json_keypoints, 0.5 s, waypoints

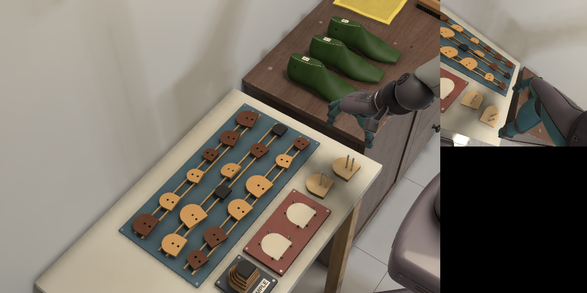R 379 -126 145, 2 0 -100, 100 -9 2, 91, tips 15 -7 124, 23 97 126, 6 101 125, -10 40 66, -21 39 60. Base. Camera 29 710 1211, 42 -46 -78, -79 -61 -6
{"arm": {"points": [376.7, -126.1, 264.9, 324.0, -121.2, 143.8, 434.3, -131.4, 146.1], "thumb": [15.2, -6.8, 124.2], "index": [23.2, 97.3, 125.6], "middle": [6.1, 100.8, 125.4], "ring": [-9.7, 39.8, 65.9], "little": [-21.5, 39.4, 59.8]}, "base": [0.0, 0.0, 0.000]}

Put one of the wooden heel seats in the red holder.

{"arm": {"points": [374.8, -127.5, 197.9, 334.4, -124.0, 77.1, 419.7, -131.2, 78.7], "thumb": [15.1, 9.8, 124.4], "index": [23.2, 85.0, 125.4], "middle": [6.1, 87.9, 125.4], "ring": [-9.7, 39.8, 65.8], "little": [-21.3, 39.5, 59.8]}}
